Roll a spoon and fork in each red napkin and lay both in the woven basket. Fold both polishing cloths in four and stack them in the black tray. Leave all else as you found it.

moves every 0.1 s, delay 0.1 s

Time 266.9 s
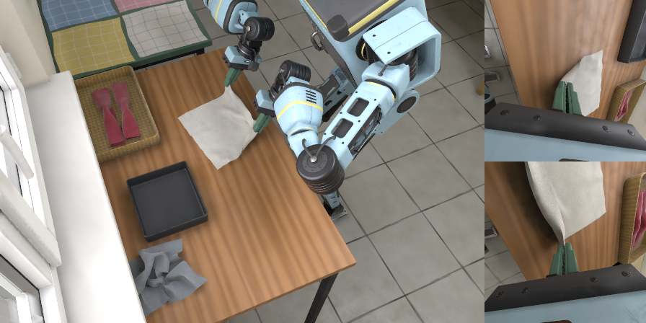C555 R492775511457588482420453462002e474730586 L515776466457588483412454490002e552728399

R488496492504497490500 L492495494501516491500e508480487
R489496492504497490500 L491496493502517492500
R489497492504498490500 L491497493503517492500
R489498493505498490500 L490497492503517493500
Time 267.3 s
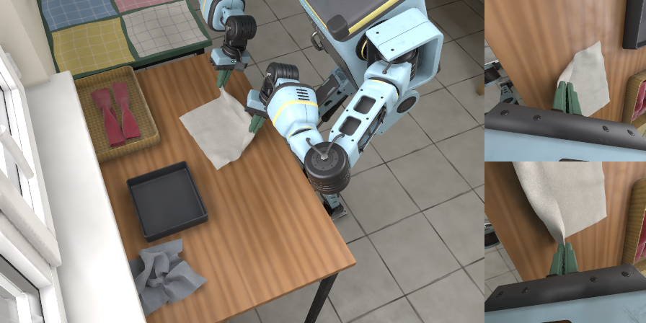C555 R487773508471595487416468456001e472726586 L512773464466594492406467511002e555720394

R489498492505498490500 L489497492503517493500
R488498492504498491500 L489497492503516493500
R488499492504498491500 L488498492504516494500
R488500492504498490500 L488499492505517495500
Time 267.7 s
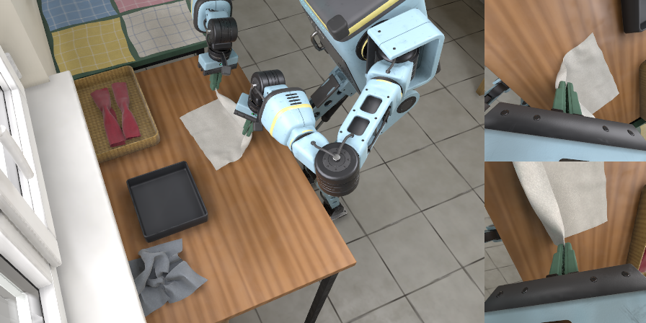C555 R482772504486599493414484452001e471724584 L507772460476597503409477533002e559716391

R486502491504497489500 L487502491505517498500
R485505490504497489500 L486504490506517500500
R485507490504498490500 L485507490507518500500
R485508490505498490500 L485508489507518501500e506502497
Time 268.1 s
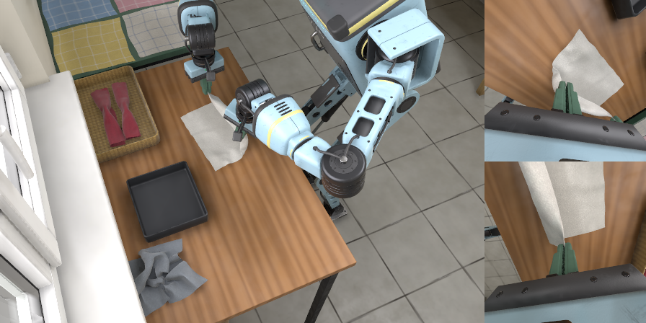C555 R476773500502600500414501448001e471723579 L502773456483597516419477553002e562715389

R485509490505498490500 L485509489507516502500e504502498
R484510490504498490500 L485509489507515503500
R484511490504498489500 L485511490507513505500
R485512490504499489500 L486512490506511507500
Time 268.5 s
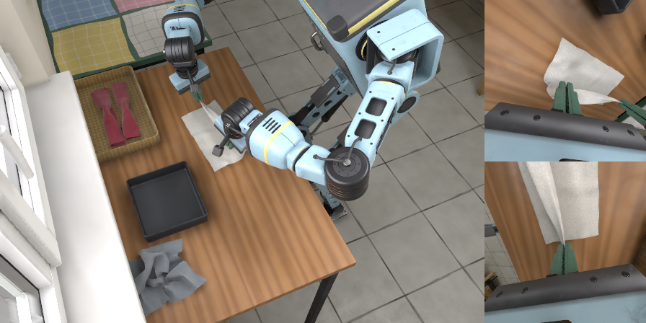C555 R470777496517598507417518447001e472725570 L495777452487595529434470569002e564717388

R488511492504499491500 L489512491505508506500
R491509495503499494500 L492509493503506505500
R495505498501500497500 L496505497501504503500
hold
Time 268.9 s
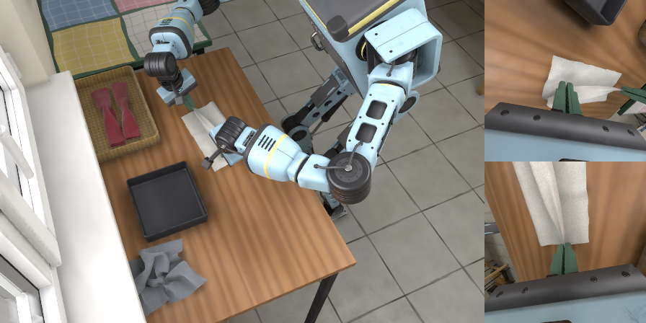C555 R465781492531594513422533447001e474726559 L490782448484591538447459574002e566721388

L501500500500500500500
hold
hold
hold
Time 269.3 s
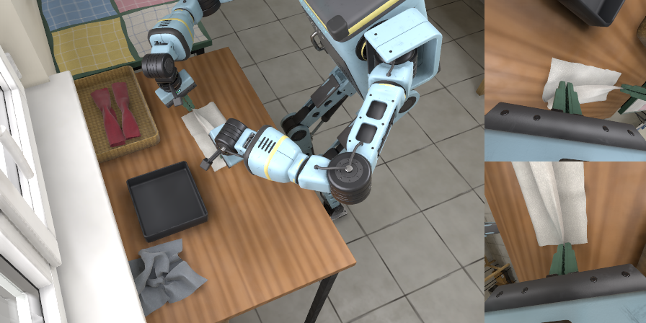C555 R465781492532594512422533447001e474726559 L490782448483591539448458574002e566721388

R499501498502501499500 L496501496502501500500
R498502496503502498500 L491502493505503500500
R497504494503503496500 L488504490507504500500
R496507493504504496500 L488505490508504501500
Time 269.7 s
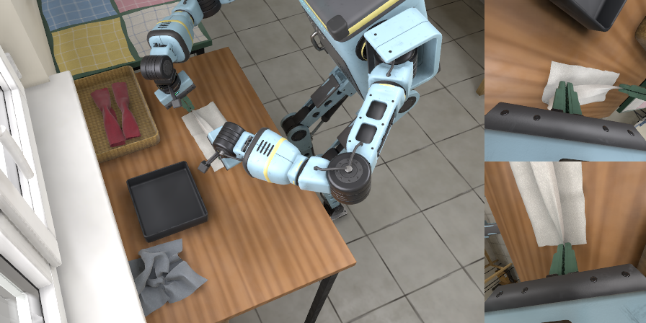C555 R464782491533593514422536449001e475726556 L488782447484589542449456574002e566722389

R497509493504504496500 L490508492507503501500
R498509495503503497500 L493509494506502501500
R499506498501502498500 L497506497
L499502499501501501500
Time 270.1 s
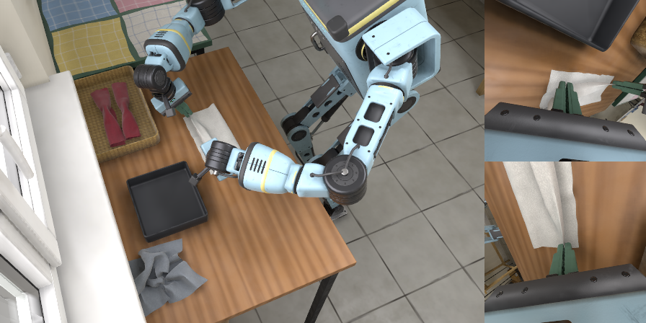C555 R463785489540590517422543455001e478726548 L484786443486584552453448571002e565726390

R500500500500500500500 L500500500
hold
hold
hold
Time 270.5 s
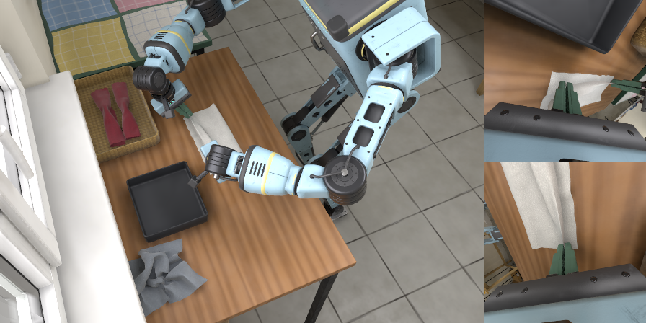C555 R463786489540590517421543456001e478727547 L484786443485583553454447571002e565726391

R500500500500500500514 L500500500500500500512
R500500500500500500512
hold
hold
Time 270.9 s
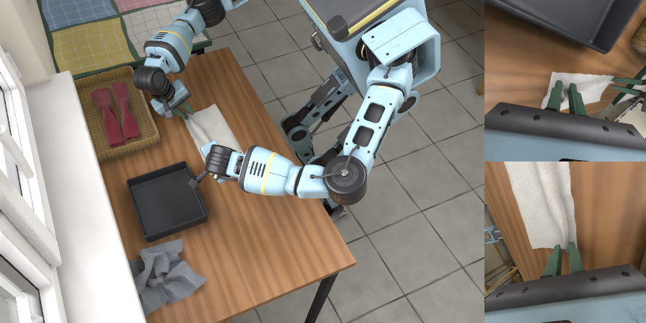C555 R463786489540590517421543456013e478727547 L484786443485583553454447571014e565727391

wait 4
L500500501
hold
hold
hold
R497500499500500501500 L499499498
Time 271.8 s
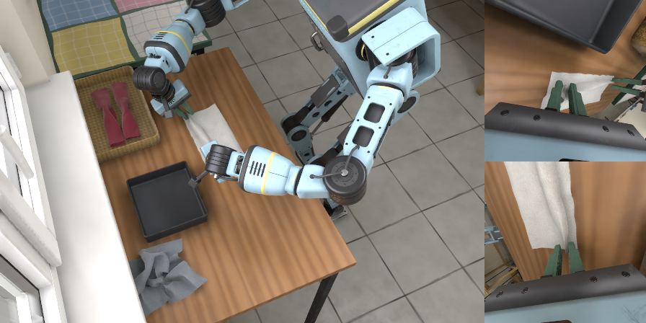C555 R463786489540590517421543456013e478727547 L484786443485583553454447571014e565727391

R493498498499500502500 L499498495
R491495497499500503500 L500495492
R491492497499500504504 L501493490499500500503
R494489498498502507500e493491511 L502490488497500499500e502489496
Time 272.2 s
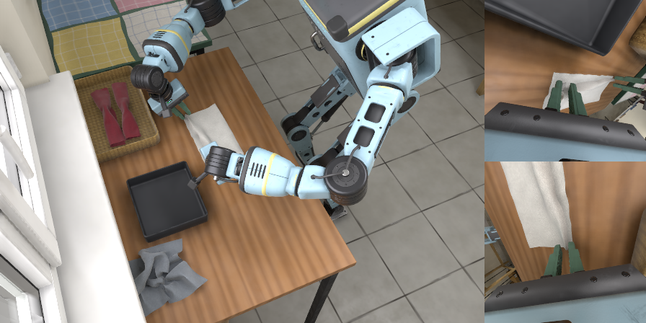C555 R460784488537591516420540455013e478725546 L484785441485583553454447571014e565726390

R497486501497504509503 L504488488494500499506e502485495
R498481505497506511500 L507483487491501499500
R499477508498508512500 L509479485489501498500
R501478508498507510500 L508479486490501498500
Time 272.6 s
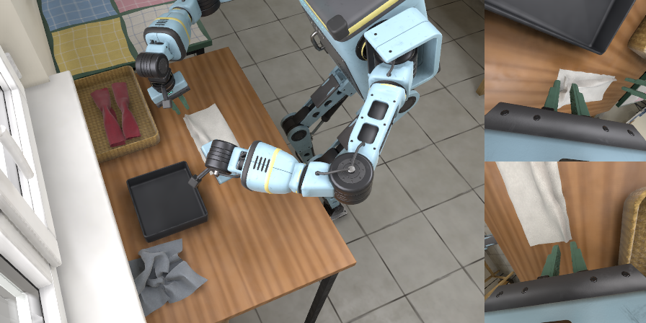C555 R459777489524596510412526460020e474722554 L486779435487589544454455576020e567721388

R502483507498505507500 L506483489492501499500
R501491504499503504500 L504491494
R500497501
hold
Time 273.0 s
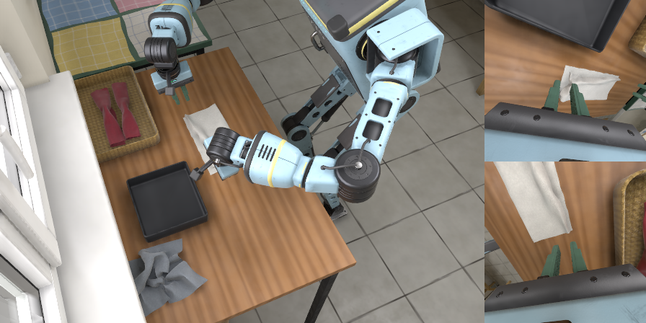C555 R459772491515599506408517465020e472719563 L488773431488593536454463581020e568715386

hold
R500497508500500501500 L498499509498500499503
R501495518499500502500 L496499519495501499505
R501493528498500504500 L493499531493502499500
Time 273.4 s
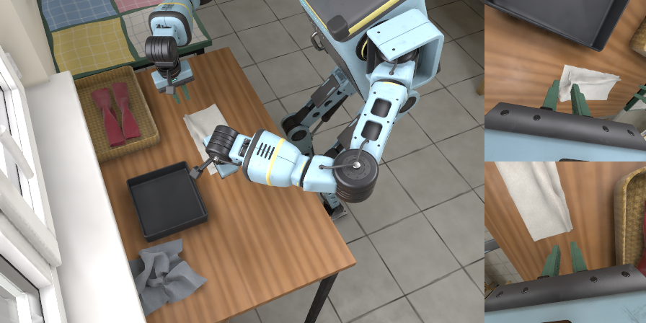C555 R459771493514599506408516465020e471719564 L488773434489593534454465581025e567715387

R502492533498500505500 L492499537491502498500e470494515
R503490535498500505500 L491499540491503497500e464492520
R505491535498500505500e500493541 L491499539491503498504
R506492535498500505500 L491500539491502498500
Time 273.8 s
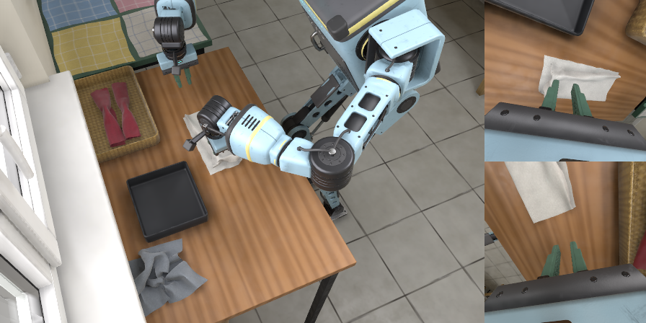C555 R460767507507600503407508465020e470718580 L484772449493597523456476587029e555713393

R507492533499500505500 L491500539491502498500
R508493532499500504500 L490501538491502498500
R509493532498500504500 L489501538492502498500
R510494531498500504500 L489505538493501498500
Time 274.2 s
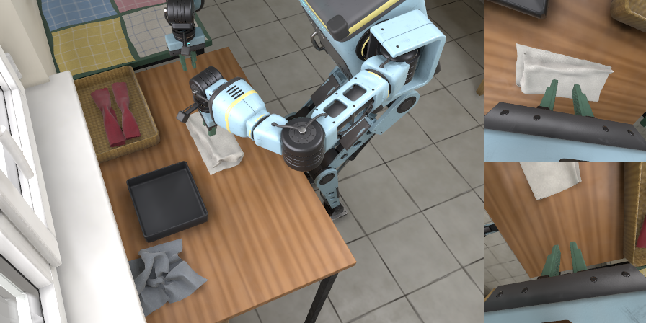C555 R463764521500600500406500465020e471716597 L480772466496599510458489590029e540711405

R511494531499500503500 L490509538493500497503e471500541
R513494530499500503500 L490513537493500497500e474501542
R513494529499500503500 L489515536494500498500e478502542
R512496524500500502500 L491514531495500498500e483505538
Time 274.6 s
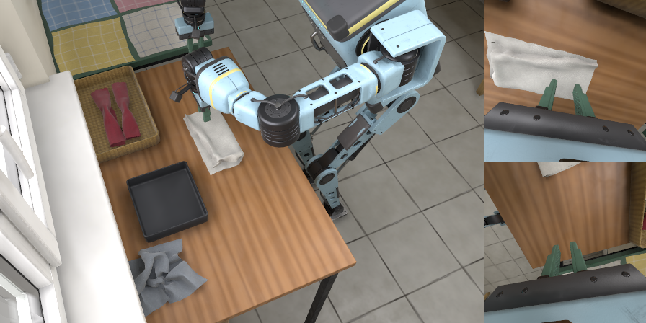C555 R468761534494600497407493465020e476714612 L475777482500600500458501591032e527711422

R509497517500500502500 L493510522496500499500
R505499508 L497506511
L499502503
R500500500
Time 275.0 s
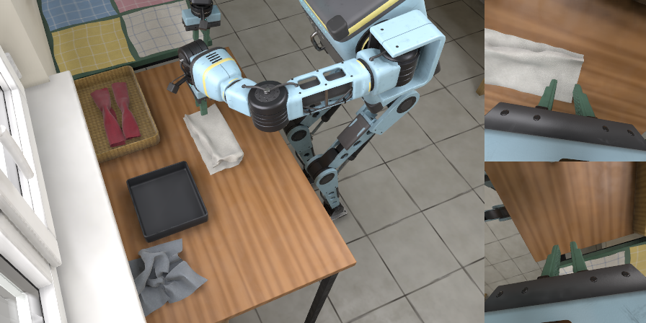C555 R471760541492600497407491465020e480713620 L473780490502600495458506591032e522713435

hold
L500501501
L499509502
L498518503
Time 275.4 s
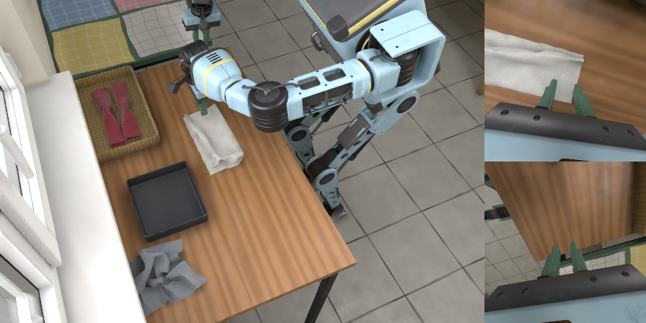C555 R471760541492600497407491465020e480713620 L473781490502600495458505591032e522713435

L499521503
L499518502
L499511501
L500505500
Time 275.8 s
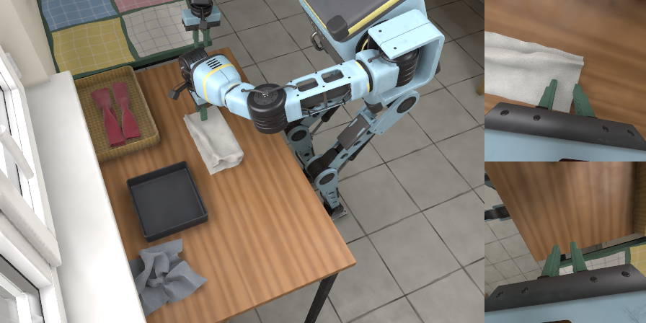C555 R471760541492600497407491465020e480713620 L472789492502600495458505591032e522718437

L501504500
hold
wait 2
L501504499500500499495
L501504498500500499489
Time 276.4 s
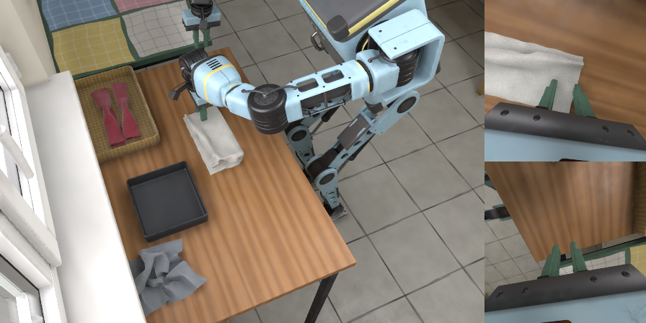C555 R471760541492600497407491465020e480713620 L472789492501600496458505591032e522718437

L501504497
L502504496499500500494
L502504496
L502504496499500499495
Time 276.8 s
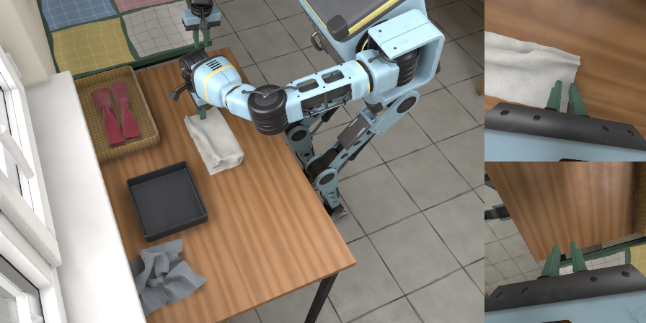C555 R471760541492600497407491465020e480713620 L472789491501600496459504591015e522719437

L502504496
L502503496499499499497
L502503496
L502503496500500499495
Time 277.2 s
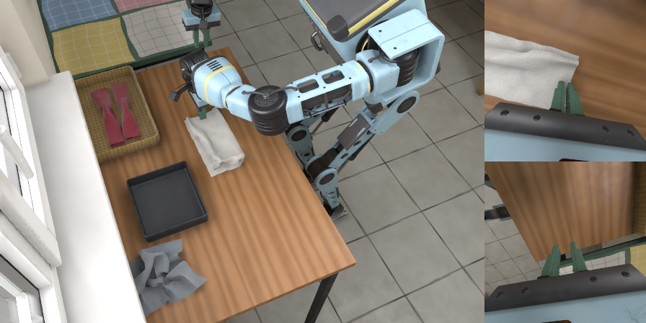C555 R471760541492600497407491465020e480713620 L473789490502600495458505591005e523718436

hold
L501503497
hold
hold
hold
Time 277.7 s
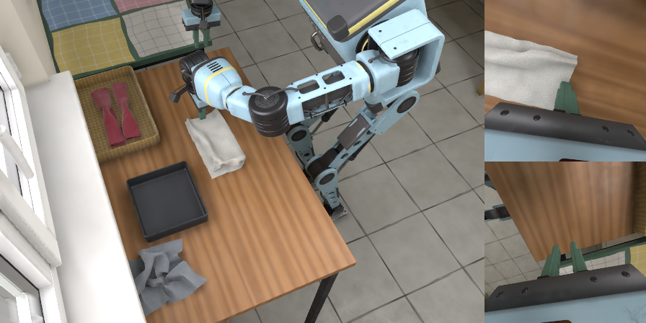C555 R471760541492600497407491465020e480713620 L473789489502600496458505591000e523719435

L501499499
L501494499499500500519
L501492500
L500493500500500500530
L500497499501500500500
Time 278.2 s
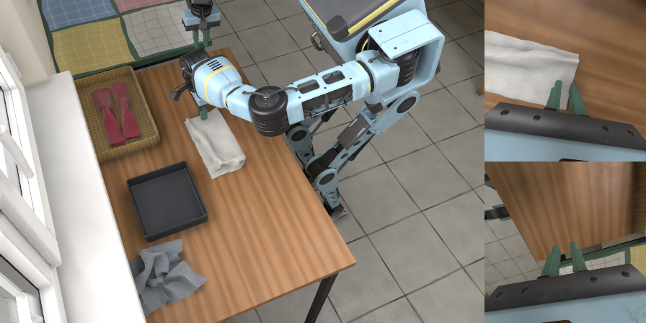C555 R471760541492600497407491465020e480713620 L473787489502600495458505591023e523718435

L500498498
hold
hold
hold
L500504501
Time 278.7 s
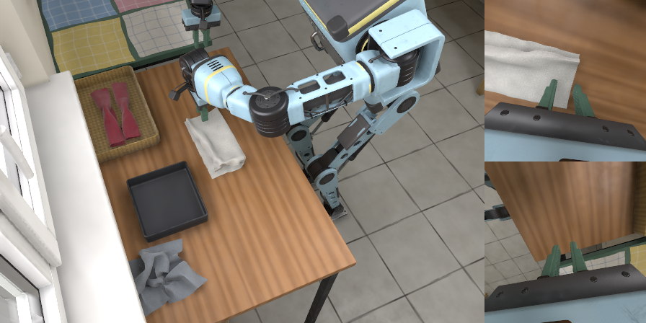C555 R471760541492600497407491465020e480713620 L473786489502600496458505591031e523717434

L500508501
L500510501
L499509501
Le500500501
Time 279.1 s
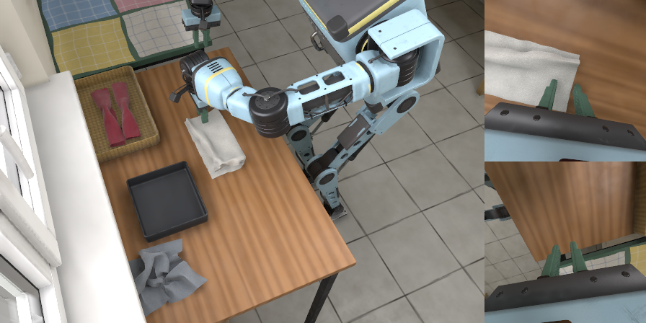C555 R471760541492600497407491465020e480713620 L473789489502600496458505591031e523719435

L500503500
L500503500500500500500
hold
L500503500500500500497
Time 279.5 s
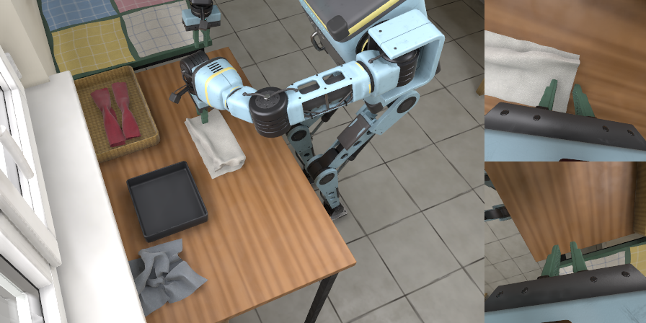C555 R471760541492600497407491465020e480713620 L473789489501600496458504591031e523718435

hold
L500503499500500499496
L501503499
L501503498500500500494
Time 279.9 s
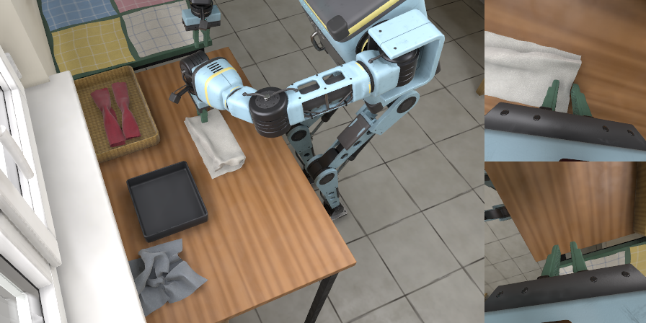C555 R471760541492600497407491465020e480713620 L473789489502600496458504591025e523718435

hold
L501503498500500500497
hold
hold
